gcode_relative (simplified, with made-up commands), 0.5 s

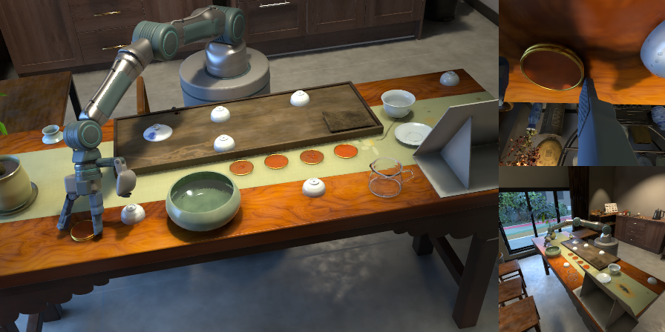R 565 -684 -5, 45 -21 -87, 59 80 11, 84. Base. Camera 1690 -800 977, -70 36 -61, 50 86 -6

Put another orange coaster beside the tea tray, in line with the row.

G91 G1 X-0.9 Y-1.2 Z-2.7 A-0.3 B-0.3 C0.0 S64.7
